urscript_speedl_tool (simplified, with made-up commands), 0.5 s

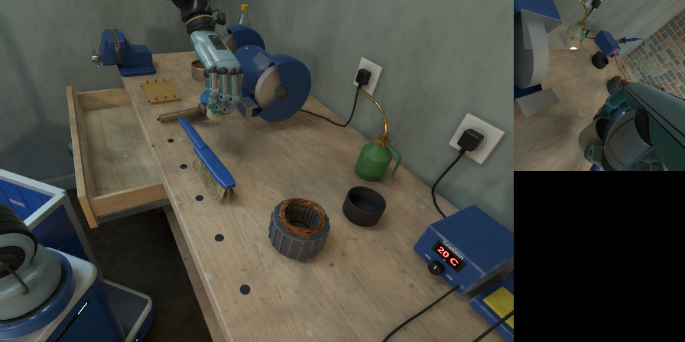R -61 365 684, -11 99 -13, 76 0 -65, 38, tips 18 28 148, 25 84 149, 4 83 149, -15 76 145, -33 78 130. Camera 1378, 6 64 76, 100 -9 0

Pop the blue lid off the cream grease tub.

speedl(in_tool([0.041, 0.031, 0.087, -0.03, 0.03, -0.06]), a=5)
rq_move(203)
set_thumb([0.000, 0.000, 0.000])
set_index([0.000, 0.000, 0.000])
set_middle([0.000, 0.000, 0.000])
set_ring([0.000, 0.000, 0.000])
set_little([0.000, 0.000, 0.000])
